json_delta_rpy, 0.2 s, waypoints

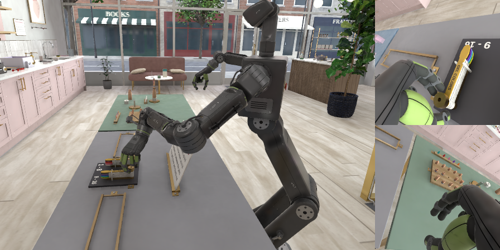R 437 -372 267, 1 0 -100, 98 20 1, 33, tips 15 23 124, 24 70 126, 6 71 125, -10 40 66, -22 39 60. L 470 386 59, 0 1 -100, -18 -98 -1, 32, tips 15 -23 124, 24 -70 125, 6 -71 125, -10 -40 66, -22 -39 59. Base. Camera -78 1172 561, 34 -88 -32, -93 -37 2

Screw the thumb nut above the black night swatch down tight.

{"right": {"position": {"x": 0.1, "y": -0.2, "z": -0.1}, "thumb": {"thumb_x": -0.1, "thumb_y": -0.5, "thumb_z": -0.1}, "index": {"index_x": 0.0, "index_y": -0.2, "index_z": 0.1}, "middle": {"middle_x": -0.1, "middle_y": -0.7, "middle_z": 0.1}, "ring": {"ring_x": -0.1, "ring_y": -0.1, "ring_z": 0.0}, "little": {"little_x": 0.3, "little_y": 0.1, "little_z": 0.2}}, "left": {"position": {"x": 1.0, "y": -0.5, "z": 1.1}, "rotation": {"roll": 0.0, "pitch": 0.1, "yaw": -0.1}, "grip": 0.13, "thumb": {"thumb_x": 0.0, "thumb_y": -12.0, "thumb_z": 0.0}, "index": {"index_x": 0.0, "index_y": 11.0, "index_z": 0.0}, "middle": {"middle_x": 0.0, "middle_y": 11.0, "middle_z": 0.0}, "ring": {"ring_x": 0.0, "ring_y": 0.1, "ring_z": 0.0}, "little": {"little_x": 0.2, "little_y": 0.0, "little_z": 0.0}}, "base": {"forward": 0.1, "left": 0.0, "turn_left": 0.0}}
